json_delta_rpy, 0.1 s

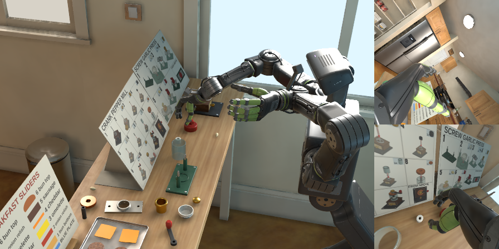R 594 -227 101, 19 20 -96, 73 -69 0, 42, tips 15 18 124, 24 75 125, 7 76 125, -10 41 66, -21 39 59. L 322 253 536, 98 12 17, 13 -99 -9, 96, tips 15 12 123, 21 -106 124, 4 -106 125, -13 -107 122, -28 -104 102. Base. Camera 147 1515 1291, 20 -80 -56, -97 -24 1

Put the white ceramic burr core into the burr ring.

{"right": {"position": {"x": 0.2, "y": 6.2, "z": -10.4}, "rotation": {"roll": -0.1, "pitch": 0.3, "yaw": 0.4}}}
